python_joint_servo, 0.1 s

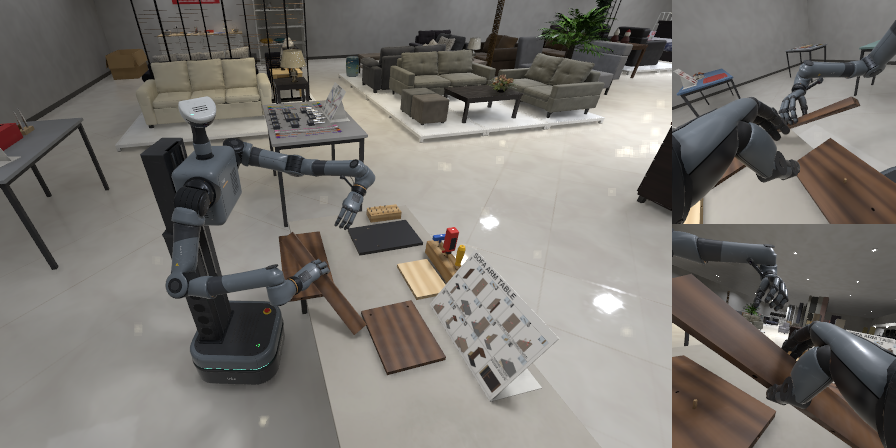R joints -11 34 12 112 103 -59 -37, 492 -250 894, 18 70 -69, 74 37 57, 53, tips 18 13 124, 27 82 124, 6 82 125, -16 82 121. L joints 71 17 -36 51 106 -93 -40, 585 -60 1010, -46 -16 -87, 2 98 -19, 44, tips 17 -17 124, 26 -77 125, 6 -77 125, -15 -77 121. Torso joints 649. Base. Camera 632 -1260 1799, -4 83 -56, 100 4 -1
right.servo_j([-0.195, 0.592, 0.213, 1.960, 1.797, -1.035, -0.654])
right.gripper.move(0.053)
right.move_thumb(0.018, 0.013, 0.124)
right.move_index(0.027, 0.082, 0.124)
right.move_middle(0.006, 0.082, 0.125)
right.move_ring(-0.016, 0.082, 0.121)
left.servo_j([1.245, 0.297, -0.620, 0.896, 1.851, -1.620, -0.704])
left.gripper.move(0.044)
left.move_thumb(0.017, -0.017, 0.124)
left.move_index(0.026, -0.077, 0.125)
left.move_middle(0.006, -0.077, 0.125)
left.move_ring(-0.015, -0.077, 0.121)
torso.move(0.649)
base.move(0.000, 0.000, 0.000)

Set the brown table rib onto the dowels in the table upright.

right.servo_j([-0.175, 0.513, 0.195, 1.971, 1.884, -1.063, -0.712])
right.gripper.move(0.038)
right.move_thumb(0.023, 0.063, 0.105)
right.move_index(0.025, 0.052, 0.117)
right.move_middle(0.006, 0.065, 0.120)
right.move_ring(-0.015, 0.075, 0.120)
left.servo_j([1.242, 0.256, -0.625, 0.855, 1.842, -1.607, -0.742])
left.move_thumb(0.017, -0.016, 0.124)
left.move_index(0.026, -0.078, 0.125)
left.move_middle(0.006, -0.078, 0.125)
left.move_ring(-0.016, -0.077, 0.121)
